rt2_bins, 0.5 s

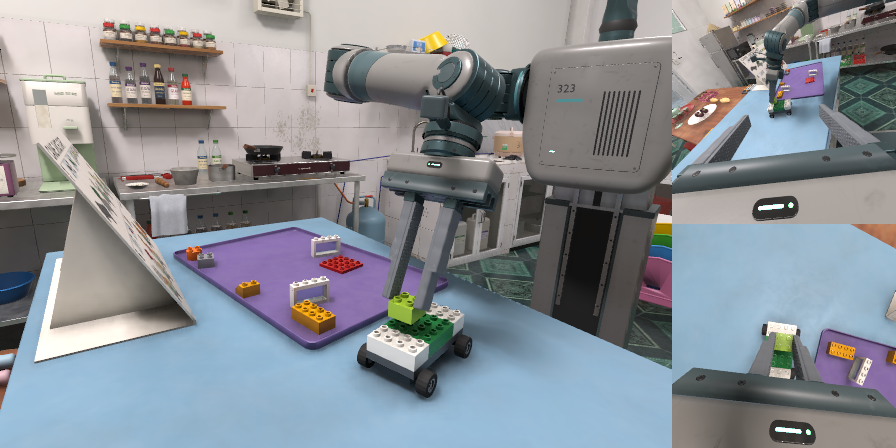R 734 -30 938, 41 2 -91, 6 -100 1, 30. L 563 305 1108, 25 -90 -35, -97 -20 -17, 128. Base. Camera 1102 204 1135, -70 -67 -26, -69 72 1

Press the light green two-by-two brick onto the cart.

0 131 131 124 127 128 126 214 128 128 128 128 128 128 0 128 128 128
